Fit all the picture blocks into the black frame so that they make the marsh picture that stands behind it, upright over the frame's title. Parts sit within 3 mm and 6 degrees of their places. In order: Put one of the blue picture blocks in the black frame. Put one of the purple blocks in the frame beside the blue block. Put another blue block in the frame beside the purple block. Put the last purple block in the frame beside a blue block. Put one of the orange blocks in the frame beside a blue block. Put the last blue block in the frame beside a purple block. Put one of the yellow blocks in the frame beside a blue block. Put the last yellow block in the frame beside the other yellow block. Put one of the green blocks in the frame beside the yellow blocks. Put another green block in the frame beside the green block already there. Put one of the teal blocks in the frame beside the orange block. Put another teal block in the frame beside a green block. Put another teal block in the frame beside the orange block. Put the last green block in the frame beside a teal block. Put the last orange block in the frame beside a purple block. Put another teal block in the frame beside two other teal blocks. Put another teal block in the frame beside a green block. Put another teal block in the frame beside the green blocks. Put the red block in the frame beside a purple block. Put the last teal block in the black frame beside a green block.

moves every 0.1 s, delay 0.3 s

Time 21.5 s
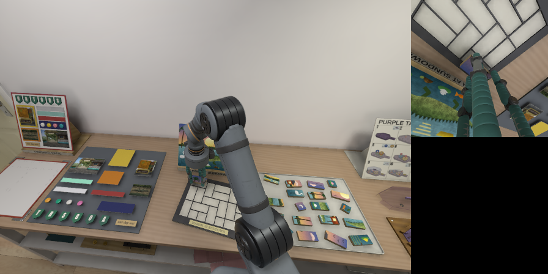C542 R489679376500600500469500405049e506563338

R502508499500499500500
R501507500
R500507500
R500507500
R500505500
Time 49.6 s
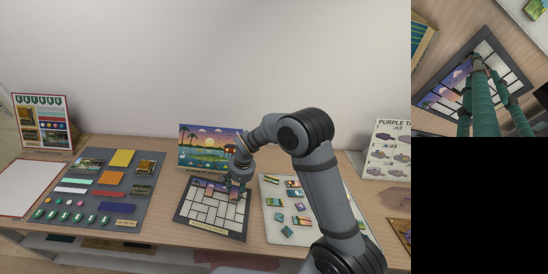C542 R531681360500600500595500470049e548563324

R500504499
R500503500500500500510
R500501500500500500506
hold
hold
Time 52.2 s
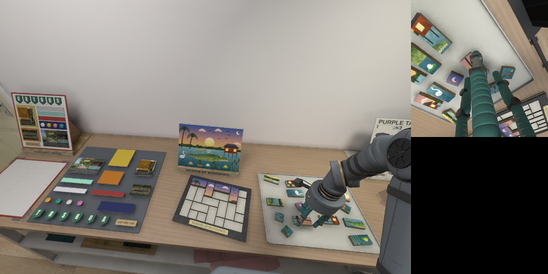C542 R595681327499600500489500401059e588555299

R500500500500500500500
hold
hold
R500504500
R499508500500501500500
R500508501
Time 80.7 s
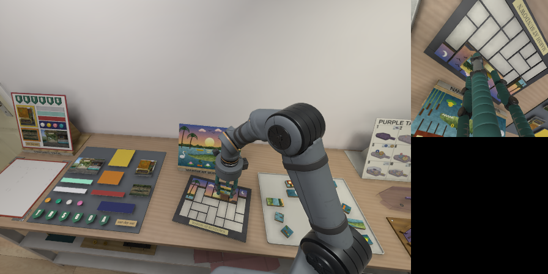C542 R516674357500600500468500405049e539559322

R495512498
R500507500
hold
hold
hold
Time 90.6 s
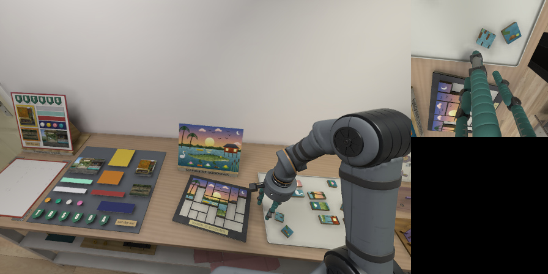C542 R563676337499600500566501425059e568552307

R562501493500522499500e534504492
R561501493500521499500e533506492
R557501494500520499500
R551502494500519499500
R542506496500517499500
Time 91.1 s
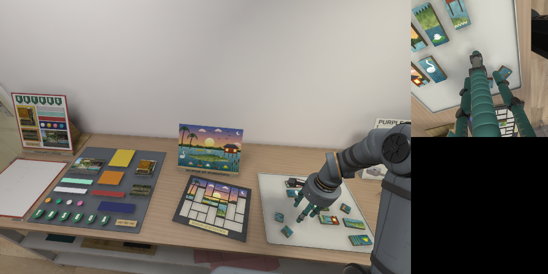C542 R597677332499600500526500403059e588554300

R532510497500514499500
R517511499500508499500
R506510500500503499500
R500506501
R499502501500500499500
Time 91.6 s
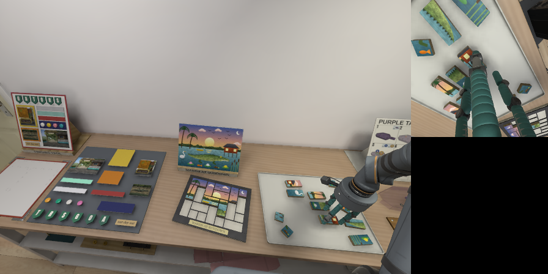C542 R621679328499600500493500400059e603558298

hold
R500500500
R500501500
R501505499
R501508498
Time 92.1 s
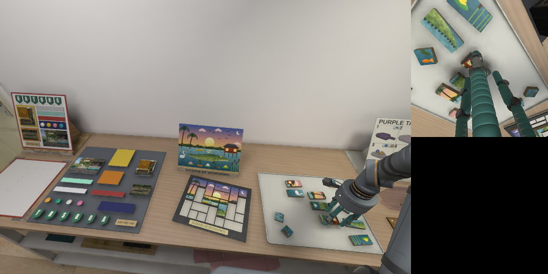C542 R623682328500600500490500401059e604560299

R501507498
R500505500
hold
hold
R500500500500500500488
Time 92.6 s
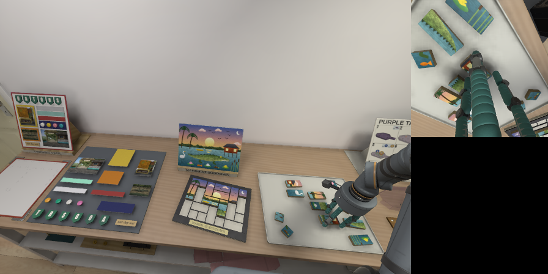C542 R624684327500600500490500401059e605562300

hold
hold
hold
hold
hold
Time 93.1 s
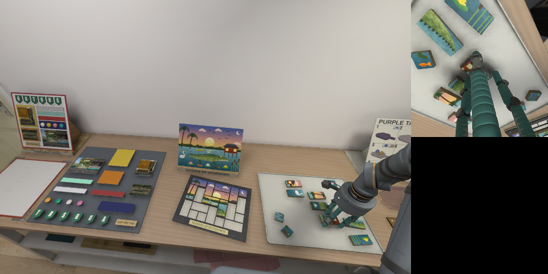C542 R623685328500600500490500401054e606562301

R500500500500500500496
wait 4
R500494500
R499487500500499500500
R491479500500495500500
R480476502500490500500
R463479505500485500500
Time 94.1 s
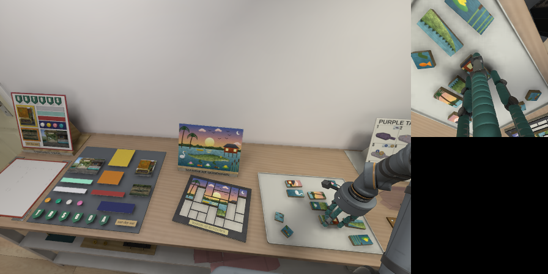C542 R623684328500600500490500401049e605561300

R448487506499483500500
R441494506499481500500
R440498506499479501500
R441500506500477501500
R441501507500476501500e470499506
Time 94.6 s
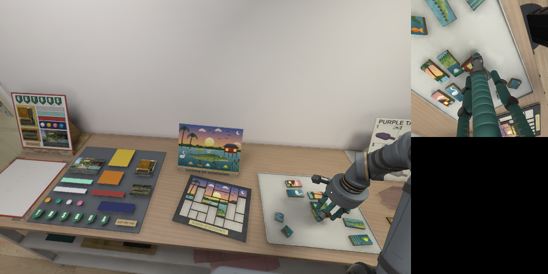C542 R609674330501600500510500401049e593553297

R439500507500476501500
R439500506499476502500
R440500507500475502500
R440501508500476501500
R439501507500477501500
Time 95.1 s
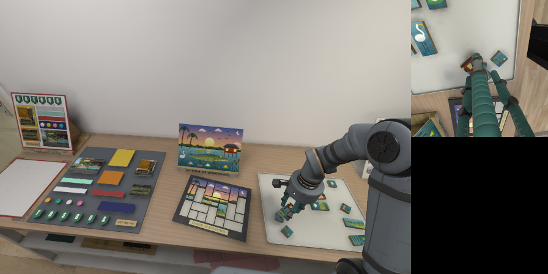C542 R576674334501600500551499414049e576551301

R440501507499478501500
R446502507500479501500
R452505506500481501500
R462509504500483501500
R473512503500486501500
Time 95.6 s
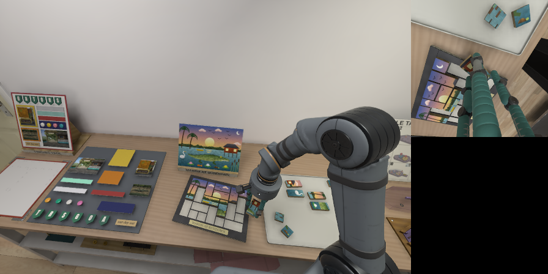C542 R544674339501600500583499444049e557552308

R486513502500492501500
R496511501500497501500
R500506500
R501502499501500500500
hold
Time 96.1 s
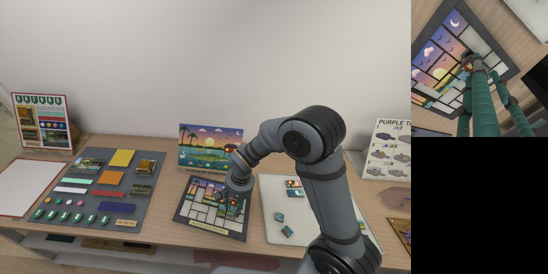C542 R526679341500600499595500469049e544556314

R500500500
hold
R500503501
R500506500
R500506500
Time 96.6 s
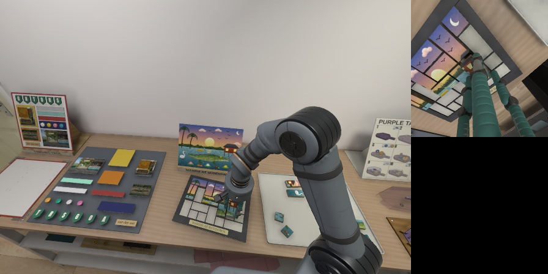C542 R526680341500600500595500470049e544557315

R500505500
R500504500
R500502500500500500510
R500501500500500500506
hold
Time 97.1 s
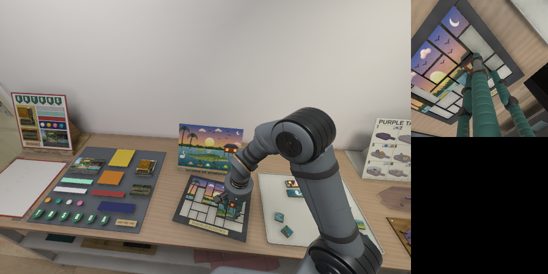C542 R526683341500600500595500470049e543558317

hold
hold
hold
R500493500
R503486500500498500507
R517485498500493500500
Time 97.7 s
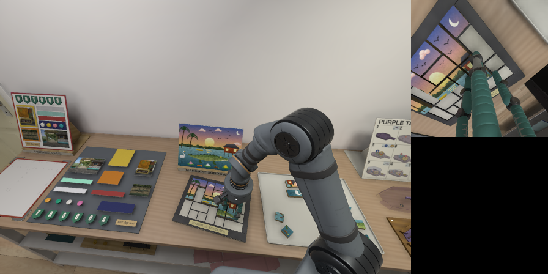C542 R526684341500600500595500470056e542559317

R533487497500488500500
R549491496499484500500
R558495495499481500500
R562499495500479500500
R562500495500478500500
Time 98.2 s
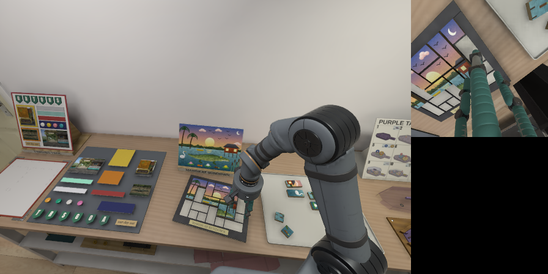C542 R536677340500600501598500482063e549554313

R564500494500476499500
R564500495500474499500e538502488
R563500495500473499500e537504488
R563500495500473499500
R563500495500473499500
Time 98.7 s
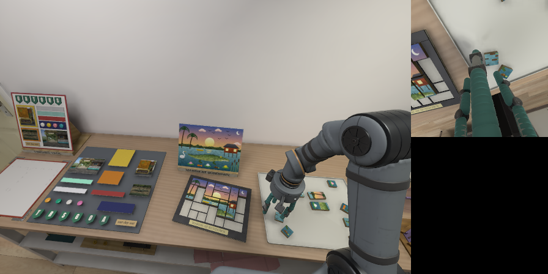C542 R569677336499600500597501523063e570552307

R563500495500473499500
R564500495500473499500
R564500495500473499500
R563500496500474499500
R563501496500476499500
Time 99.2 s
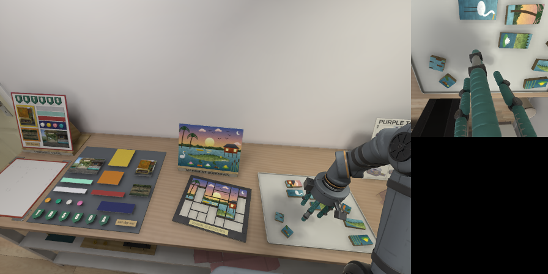C542 R603676332499600500574500567063e590554300

R559502496500478499500
R553503496500479499500
R543506497500482499500
R532509498500485499500
R518511499500490499500
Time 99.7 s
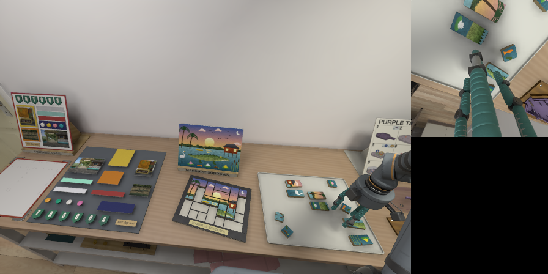C542 R636677329499600500538501593063e608561297

R506511501
R500506501501499499500
R499502500
hold
R500500500
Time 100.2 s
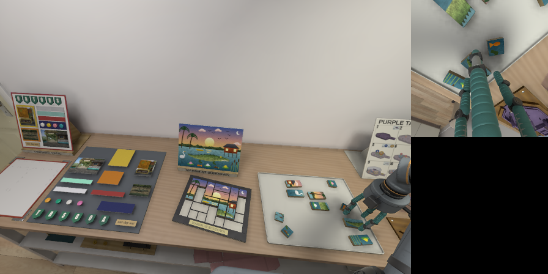C542 R648682327499600500520501598063e618568297

R500501501
R500504500
R500508500
R500508499
R500505500
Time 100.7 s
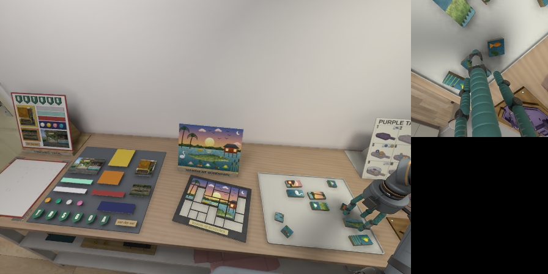C542 R648682327500600500520500598063e618568297

R500502500
hold
R500500500500500500484
hold
hold
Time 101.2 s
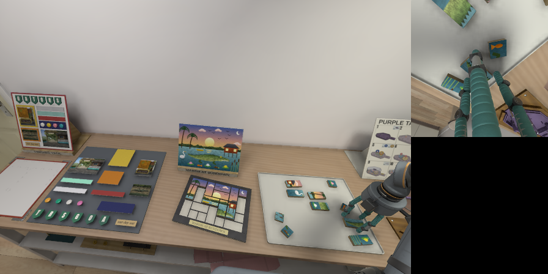C542 R648685327500600500520500598063e619570298

hold
hold
hold
R500500500500500500496
hold
hold
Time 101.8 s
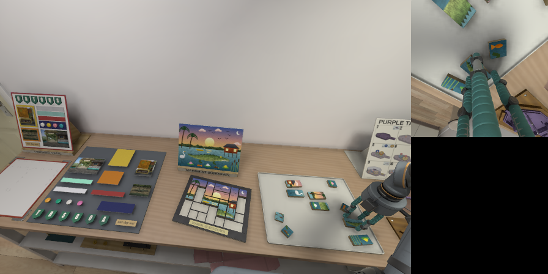C542 R648685327500600500520500598049e619570298

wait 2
R500493500
R498486500
R489478501
R476475503
R459480505e473481495
R446488506499501500500
R439494506
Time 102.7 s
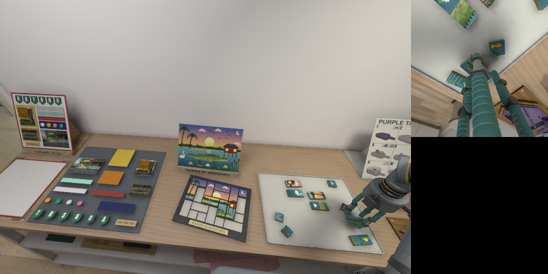C542 R645678328500600501520499598049e616566296

R437498507500501501500
R437500507500501501500
R437501507
R438501507499502501500
R438500507
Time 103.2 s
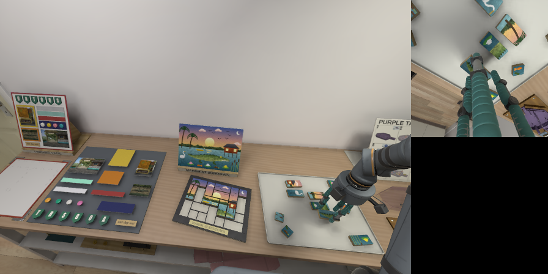C542 R615673332501600500521500598049e599556296

R438500507500501501500
R439500507500501501500
R438500507500502501500e468500507
R437500507
R437500507500501501500
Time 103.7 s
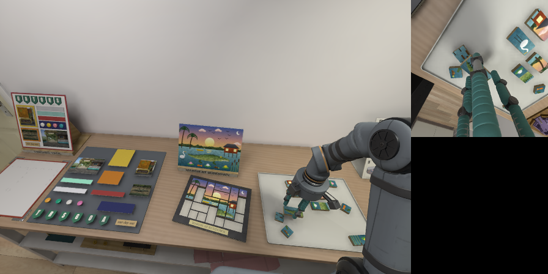C542 R582674337501600500524500597049e580552302

R438500508500501501500
R438500508500501501500
R438500507500501501500
R437500507500502501500
R437500508
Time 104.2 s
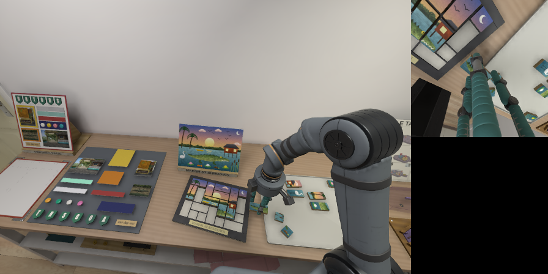C542 R548674342501600500526500597049e562553308

R438500508501501501500
R439500507
R443502506500501501500
R449505506
R459509505
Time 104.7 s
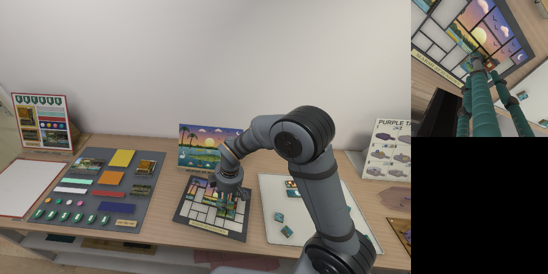C542 R514674346501600500529500596049e541556315

R470512504501501501500e479516506
R484513502
R496511501
R500507500
hold
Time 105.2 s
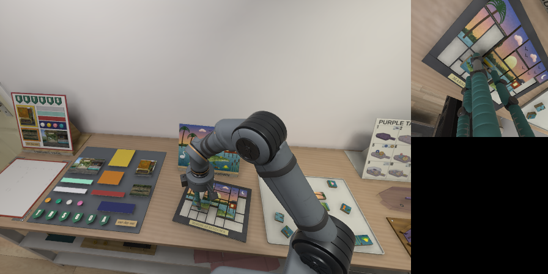C542 R492678350501600499530500595049e524563320

hold
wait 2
R500503500
R500506500
R500506500
R500505500
